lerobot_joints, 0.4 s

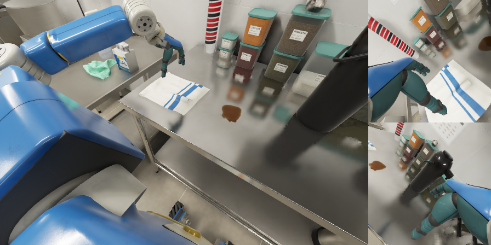R joints 85 102 -46 129 -79 79 -136, 439 -250 1157, 0 0 -100, 99 17 0, 96, tips 15 -12 123, 21 106 124, 4 106 125. L joints 21 89 -7 114 76 -70 30, 532 388 1003, 0 2 -100, -100 4 0, 96, tips 15 9 124, 21 -103 125, 4 -102 126. Torso joints 542. Base. Head 35 51. Camera 114 44 1327, 52 36 -78, 57 -82 0
{"right_j1.pos": 84.7, "right_j2.pos": 102.1, "right_j3.pos": -46.2, "right_j4.pos": 128.6, "right_j5.pos": -78.5, "right_j6.pos": 78.8, "right_j7.pos": -136.1, "right_grip.pos": 100, "right_thumb_x.pos": 15.0, "right_thumb_y.pos": -12.0, "right_thumb_z.pos": 123.1, "right_index_x.pos": 21.2, "right_index_y.pos": 105.6, "right_index_z.pos": 124.3, "right_middle_x.pos": 4.0, "right_middle_y.pos": 106.3, "right_middle_z.pos": 125.3, "left_j1.pos": 21.3, "left_j2.pos": 88.6, "left_j3.pos": -7.0, "left_j4.pos": 113.9, "left_j5.pos": 76.3, "left_j6.pos": -69.9, "left_j7.pos": 29.6, "left_grip.pos": 100, "left_thumb_x.pos": 14.8, "left_thumb_y.pos": 8.8, "left_thumb_z.pos": 123.7, "left_index_x.pos": 21.1, "left_index_y.pos": -102.5, "left_index_z.pos": 125.3, "left_middle_x.pos": 3.8, "left_middle_y.pos": -102.3, "left_middle_z.pos": 125.7, "t1.pos": 541.6, "forward.pos": 0.0, "left.pos": 0.0, "turn_left.pos": 0.0, "pan.pos": 35.0, "tilt.pos": 50.8}

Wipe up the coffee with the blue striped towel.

{"right_j1.pos": 84.7, "right_j2.pos": 102.2, "right_j3.pos": -46.1, "right_j4.pos": 128.7, "right_j5.pos": -78.5, "right_j6.pos": 78.7, "right_j7.pos": -136.1, "right_grip.pos": 100, "right_thumb_x.pos": 15.0, "right_thumb_y.pos": -12.0, "right_thumb_z.pos": 123.1, "right_index_x.pos": 21.2, "right_index_y.pos": 105.6, "right_index_z.pos": 124.3, "right_middle_x.pos": 4.0, "right_middle_y.pos": 106.3, "right_middle_z.pos": 125.3, "left_j1.pos": 23.7, "left_j2.pos": 81.0, "left_j3.pos": -15.8, "left_j4.pos": 121.5, "left_j5.pos": 64.0, "left_j6.pos": -70.1, "left_j7.pos": 40.4, "left_grip.pos": 100, "left_thumb_x.pos": 14.8, "left_thumb_y.pos": 9.4, "left_thumb_z.pos": 124.4, "left_index_x.pos": 21.1, "left_index_y.pos": -102.4, "left_index_z.pos": 125.7, "left_middle_x.pos": 3.7, "left_middle_y.pos": -102.1, "left_middle_z.pos": 125.7, "t1.pos": 541.7, "forward.pos": 0.0, "left.pos": 0.0, "turn_left.pos": 0.0, "pan.pos": 35.0, "tilt.pos": 50.8}
